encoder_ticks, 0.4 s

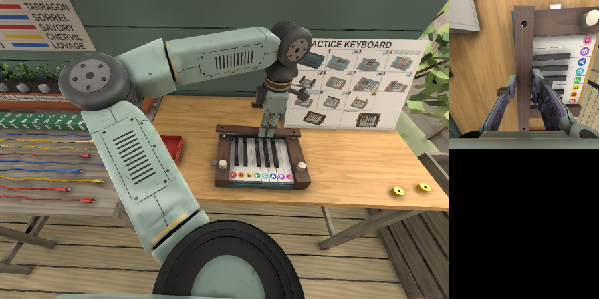R joints -45 109 79 114 68 93 22, 639 -112 98, 0 1 -100, -100 5 0, 27. Torso joints 573. Base. Camera 231 3 496, 62 3 -78, 4 -100 0
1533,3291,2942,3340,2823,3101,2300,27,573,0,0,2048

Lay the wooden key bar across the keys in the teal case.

1542,3286,2946,3346,2828,3095,2254,0,572,0,0,2048
